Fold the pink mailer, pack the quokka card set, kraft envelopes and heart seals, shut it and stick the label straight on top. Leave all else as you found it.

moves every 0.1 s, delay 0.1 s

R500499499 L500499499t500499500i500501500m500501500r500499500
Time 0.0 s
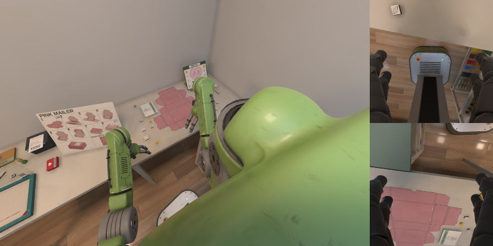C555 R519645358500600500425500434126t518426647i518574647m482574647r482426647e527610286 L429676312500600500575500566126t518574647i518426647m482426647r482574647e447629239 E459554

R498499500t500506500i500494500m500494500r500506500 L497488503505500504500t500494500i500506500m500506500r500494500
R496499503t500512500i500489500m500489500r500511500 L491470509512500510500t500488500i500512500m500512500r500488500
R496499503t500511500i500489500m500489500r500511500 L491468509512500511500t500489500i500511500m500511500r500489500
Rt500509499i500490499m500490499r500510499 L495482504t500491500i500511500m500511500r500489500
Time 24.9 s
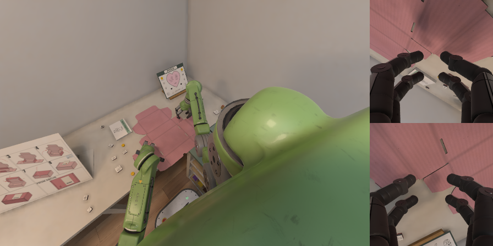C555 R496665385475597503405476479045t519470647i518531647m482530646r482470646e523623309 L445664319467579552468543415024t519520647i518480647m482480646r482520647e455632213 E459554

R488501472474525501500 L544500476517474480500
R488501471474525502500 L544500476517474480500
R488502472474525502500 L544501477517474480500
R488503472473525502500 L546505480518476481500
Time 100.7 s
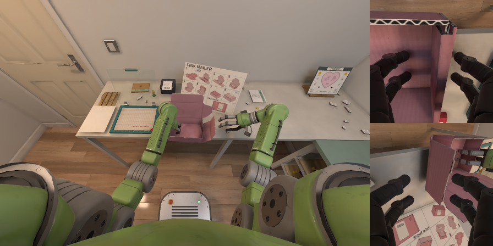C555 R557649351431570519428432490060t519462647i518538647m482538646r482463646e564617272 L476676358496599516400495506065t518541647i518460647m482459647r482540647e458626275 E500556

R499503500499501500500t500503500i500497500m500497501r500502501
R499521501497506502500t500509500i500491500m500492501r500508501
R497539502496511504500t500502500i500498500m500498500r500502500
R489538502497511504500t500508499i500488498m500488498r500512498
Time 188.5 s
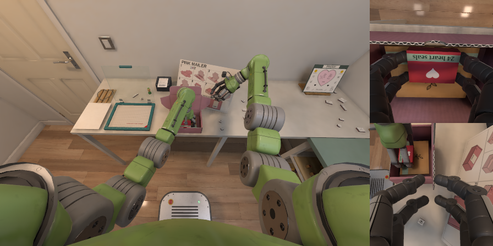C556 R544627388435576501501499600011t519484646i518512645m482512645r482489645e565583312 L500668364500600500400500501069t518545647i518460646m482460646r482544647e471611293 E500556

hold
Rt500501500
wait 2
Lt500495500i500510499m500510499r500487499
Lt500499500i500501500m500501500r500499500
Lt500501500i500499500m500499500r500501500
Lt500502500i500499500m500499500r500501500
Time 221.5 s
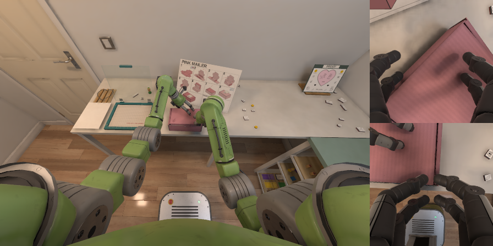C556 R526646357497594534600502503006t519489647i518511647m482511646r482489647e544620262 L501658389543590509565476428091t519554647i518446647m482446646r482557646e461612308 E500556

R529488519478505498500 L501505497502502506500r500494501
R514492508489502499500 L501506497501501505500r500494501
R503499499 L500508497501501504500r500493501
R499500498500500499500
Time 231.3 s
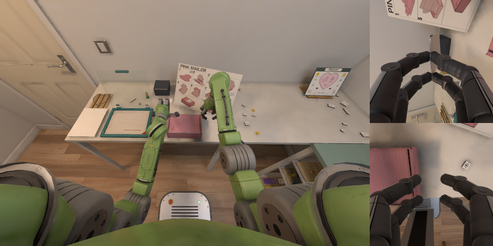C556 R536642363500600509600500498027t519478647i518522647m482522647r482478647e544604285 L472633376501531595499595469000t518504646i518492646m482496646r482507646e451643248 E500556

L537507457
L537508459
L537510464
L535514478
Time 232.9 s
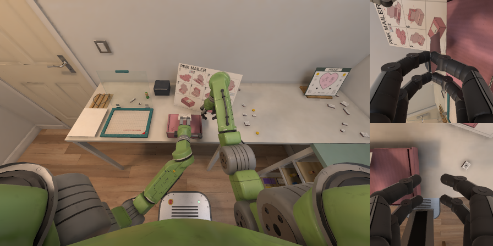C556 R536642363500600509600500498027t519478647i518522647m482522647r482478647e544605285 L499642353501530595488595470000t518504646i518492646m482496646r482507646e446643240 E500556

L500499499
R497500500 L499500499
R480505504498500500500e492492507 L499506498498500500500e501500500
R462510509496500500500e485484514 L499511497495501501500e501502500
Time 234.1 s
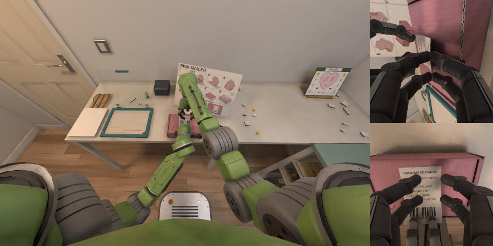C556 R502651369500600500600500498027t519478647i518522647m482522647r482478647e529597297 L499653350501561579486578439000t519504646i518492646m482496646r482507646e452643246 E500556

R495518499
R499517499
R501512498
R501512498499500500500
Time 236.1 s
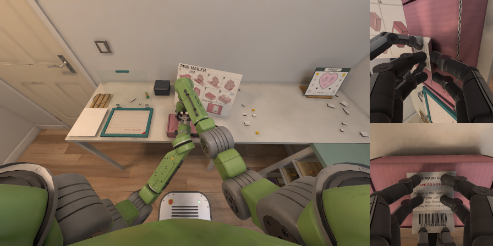C555 R499657371500600501600500498027t518478647i518522646m482522646r482479646e527599299 L499654351501564577486576437004t518505646i518484645m482486646r482508646e453643248 E500556

R501510498 L500500499500505500500i500494501m500495501
R501509498 L499500497500510500500i500494501m500495500
Ri500502501 L499499495500512500500i500495500m500495500
L499498494500511500500i500495500m500495500
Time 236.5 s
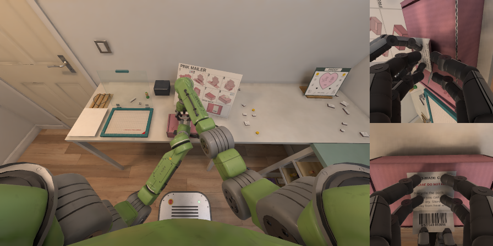C555 R499657371500600500600500498027t519478647i518522647m482521647r482479647e527599299 L499654350506564577482576438013t518505647i518477646m482480648r482508646e451643246 E500556

Rr500495501 L499498492500509500500i500495501m500495501
L499499490500507500500i500496500m500494500
L499499488
Rt500498500m500503501 L499498485m500497500
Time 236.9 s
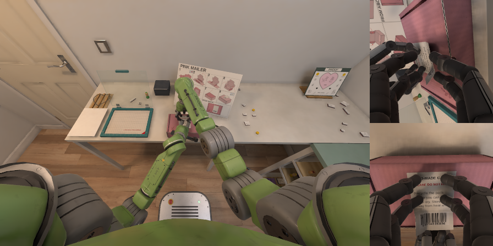C556 R499657370500600500600500498027t518478647i518522647m482521647r482478647e527598299 L499654348516564575474576441017t518504646i518471647m482474648r482512648e448643242 E500556

L500498483
R502509497 L500498483m500499500
Rr500498501 L500500490m500499499
L500501497i500499501m500498499
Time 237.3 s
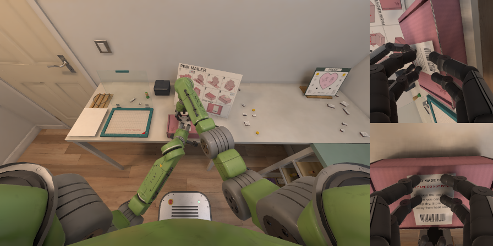C555 R499657371500600501600500498028t518477647i518521646m482521647r482476647e527599299 L499653342517564575473576441018t518503646i518470646m482471648r482507646e445643238 E500556

Ri500503502m500504501
Rt500500501r500499501
Rt500501500
hold
Rr500499501
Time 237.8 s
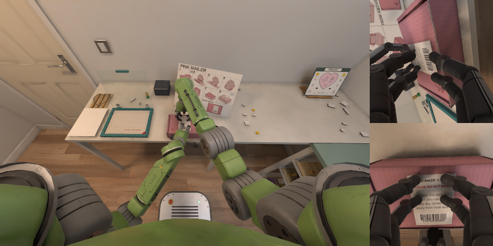C555 R499657371500600501600500498028t518477647i518522647m482522647r482477647e528599299 L499654341517564575473576441019t518503646i518469647m482469647r482507646e445643238 E500556

Ri500503501 L501501501
Rr500500501
hold
Ri500503501
Rr500500501
Rr500501500 L494497495t500517501i500511500m500511500r500513501
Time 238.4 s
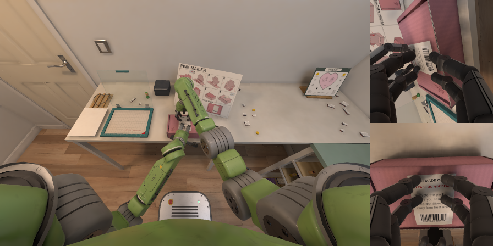C555 R498657371500600501600500498028t518478647i518522647m482522647r482477647e528599299 L499654341517564575473576441019t518503646i518469647m482469647r482507646e445643238 E500556

L482492486499500500500t500521501i500506500m500505500r500518501
R502504497 L469487483498498499500t500523501i500498500m500497500r500522501
R501495498500500500500 L459484489496496499500t500519500i500488500m500488500r500520501
R500488494 L454483495495495499500t500518500i500484500m500484500r500519500
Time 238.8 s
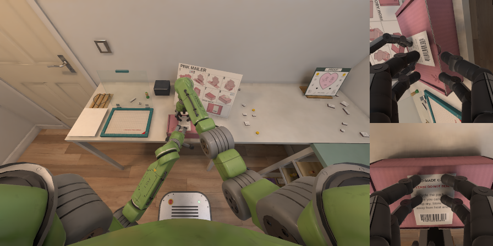C555 R498657370500600501600500498028t518478647i518522646m482522647r482477647e527599299 L492651337517565574474575440034t518524647i518474647m482474647r482523647e442641232 E500556

R500485485i500501501m500500499 L452482498494495498500t500518499i500482499m500483499r500518499
R501489474i500498500m500498499e504507480 L451482498494494498500r500513499
R502495467i500498499 L451481498494494499500m500493500e517498509
R502501468i500498499m500498500 L451481499494494499500t500502500i500497500m500497500r500503500e517500519
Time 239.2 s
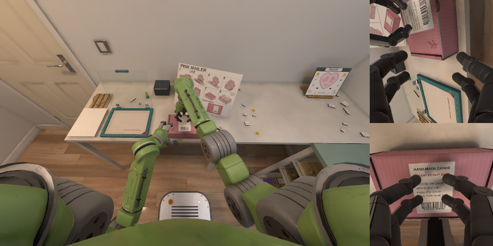C556 R498653364499600501600501498030t518478647i518524648m482524647r482478647e529599293 L472645335514571569481571432075t518546646i518455647m482455646r482545646e446640227 E500556

R501508473 L450482500493494499500
R501512482 L460486501494495499500
R501518491 L479494501
R500515497
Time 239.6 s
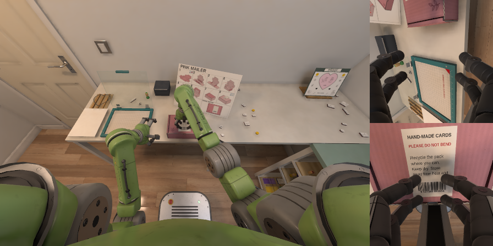C556 R499656354499600501600501498028t518478647i518522647m482522647r482478647e531604284 L453638335511576564488565425080t518548646i518452647m482452647r482548646e451640236 E500556

hold
L501499499
hold
hold
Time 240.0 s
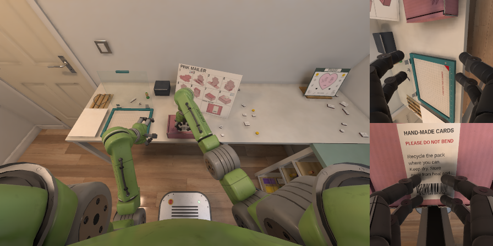C555 R499658354500600502600500498028t518478646i518522646m482522647r482478647e531606284 L451638335510577564488564424080t518548646i518452647m482452647r482548646e451639237 E500556

R501492499t500494500i500506501m500507500r500493500
R503479498501500500500t500486500i500514501m500514500r500486500
R516471494505500500500t500483500i500518500m500517500r500483500
R531474487507500500500t500484500i500517500m500517500r500483500
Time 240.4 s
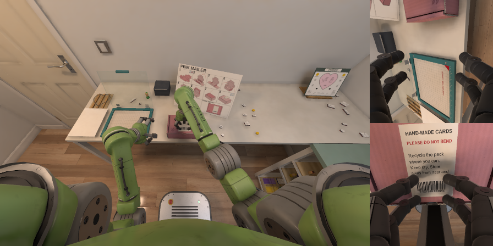C556 R499655353500600502600500498040t518471647i518528647m482528647r482472647e531604283 L451638335510577563488564424080t518548646i518452647m482452647r482548646e451639237 E500556

R541478483509500500500t500487500i500515500m500515500r500485500e522509468
R546481482510500500500i500509500m500509500e522518467 Le500499499
R547483482510500499500e520523468 Le500497499
R547483483510500499500e518519468
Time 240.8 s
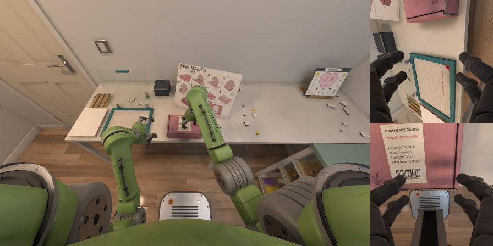C556 R514645348499599515600501498077t518453647i518546647m482546647r482453647e540607270 L451637335510577564488564424080t518548646i518452647m482452647r482548646e451639237 E500556

R546485483510500499500
R546484482510500499500
R547483482510500499500
R544485483509500499500
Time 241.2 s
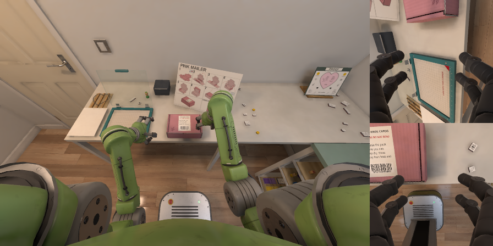C556 R533637342499596530600501499079t518452647i518548647m482547647r482452647e547613256 L451636335510577563488564424080t518548646i518452647m482452647r482548646e451638237 E500556

R528490488
R511496495502501499500
hold
R499500501500500499500
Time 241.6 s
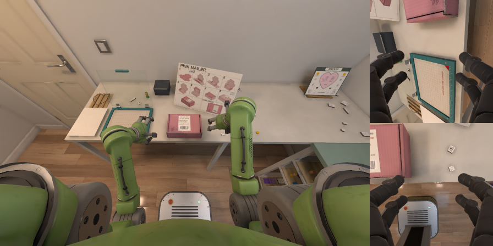C555 R545632338500593538600501498079t518452647i518548647m482547647r482452647e549614249 L451636335510577564488564424080t518548646i518452647m482452647r482548646e451638238 E500556

R500500500
hold
hold
hold
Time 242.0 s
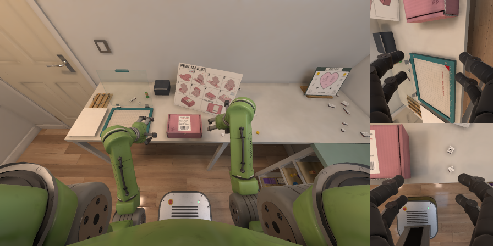C556 R545633338501593538600500498079t518452647i518548647m482547647r482452647e549614248 L451636335510577563488564424080t518548646i518452647m482452647r482548646e451638237 E500556

hold
hold
hold
hold
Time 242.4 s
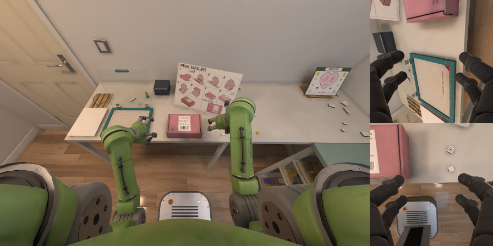C556 R545633338501593538600500498079t518452647i518548647m482547647r482452647e549615248 L451636335510577564488564424080t518548646i518452647m482452647r482548646e451638237 E500556

hold
hold
hold
hold
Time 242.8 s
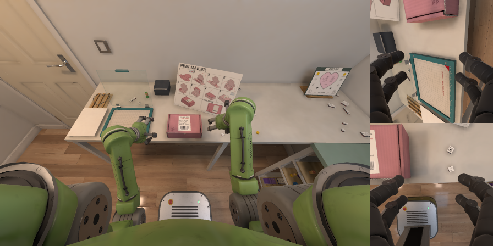C556 R545633338501593538600500498079t518452647i518548647m482547647r482452647e549615248 L451636335510577563488564424080t518548646i518452647m482452647r482548646e451638237 E500556

done
